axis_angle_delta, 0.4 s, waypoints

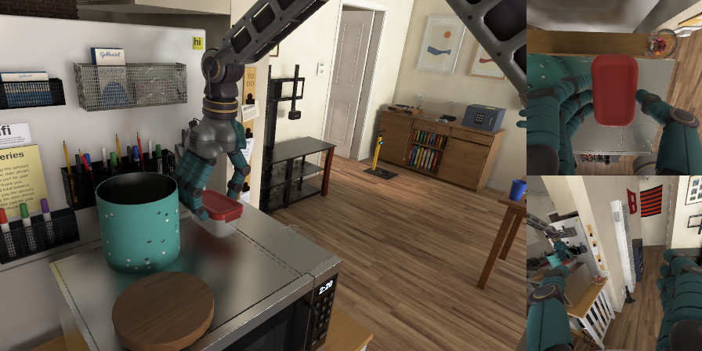R 608 -95 660, 38 92 -7, 90 -38 -19, 202, tips 0 -119 232, 37 116 235, 0 116 235, -37 116 235. L 349 861 405, 4 6 -100, 72 -69 -1, 91, tips 0 61 232, 37 -58 235, 0 -58 235, -37 -58 235. Camera -453 718 825, 92 2 -39, 5 -100 7

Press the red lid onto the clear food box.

right position: 0.0 0.0 0.0; rotation: 0.67 -0.74 0.05 0.1
left position: -0.3 -0.2 0.5; rotation: 0.78 -0.59 0.22 0.3; gripper: 7.7; thumb: 0.0 -3.1 -0.6; index: 0.0 1.7 -0.2; middle: 0.0 1.7 -0.2; ring: 0.0 1.7 -0.2
